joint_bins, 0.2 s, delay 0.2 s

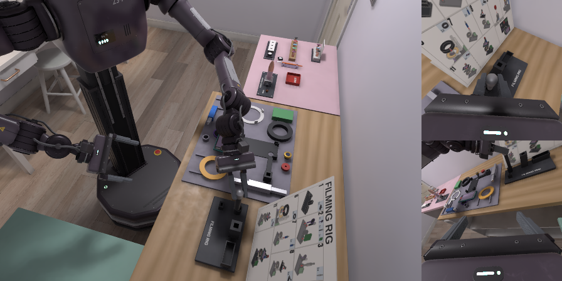R joints 96 88 -148 129 6 6 -102, 380 -165 137, 50 71 -50, 60 -70 -39, 110. L joints 48 20 -55 71 -31 -31 -121, 693 3 122, 63 -40 -66, -53 -85 1, 23. Torso joints 782. Base. Camera 911 -360 833, -45 48 -75, 70 71 3

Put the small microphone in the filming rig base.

128 128 128 128 128 128 128 255 129 128 128 126 128 129 128 24 128 128 128 128
